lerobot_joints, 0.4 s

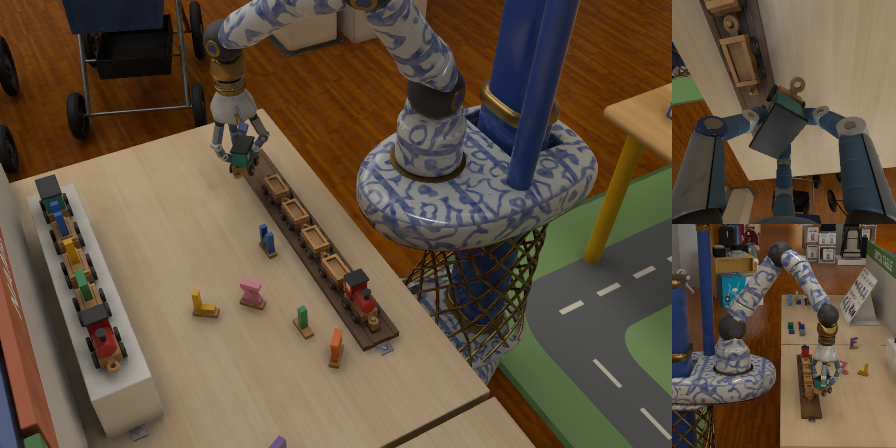R joints -21 31 -61 116 34 53 -18, 409 -182 921, -1 0 -100, 77 -64 -1, 40, tips 0 -30 147, 24 14 146, -23 13 146. Torso joints 504. Base. Camera 765 905 1796, -34 -63 -70, -88 47 0
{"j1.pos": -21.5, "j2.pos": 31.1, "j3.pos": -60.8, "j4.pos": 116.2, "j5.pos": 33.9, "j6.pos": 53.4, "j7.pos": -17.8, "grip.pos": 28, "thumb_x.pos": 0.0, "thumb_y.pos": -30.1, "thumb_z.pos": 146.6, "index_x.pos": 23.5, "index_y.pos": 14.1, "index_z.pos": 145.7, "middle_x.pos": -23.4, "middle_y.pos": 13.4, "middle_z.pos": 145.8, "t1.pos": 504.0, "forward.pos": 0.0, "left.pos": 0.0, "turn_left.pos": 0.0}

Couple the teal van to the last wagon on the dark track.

{"j1.pos": -13.7, "j2.pos": 24.3, "j3.pos": -54.2, "j4.pos": 120.7, "j5.pos": 25.7, "j6.pos": 48.2, "j7.pos": -53.1, "grip.pos": 18, "thumb_x.pos": 0.0, "thumb_y.pos": -23.3, "thumb_z.pos": 145.2, "index_x.pos": 22.5, "index_y.pos": 10.1, "index_z.pos": 144.7, "middle_x.pos": -21.8, "middle_y.pos": 9.1, "middle_z.pos": 144.8, "t1.pos": 504.0, "forward.pos": 0.0, "left.pos": 0.0, "turn_left.pos": 0.0}
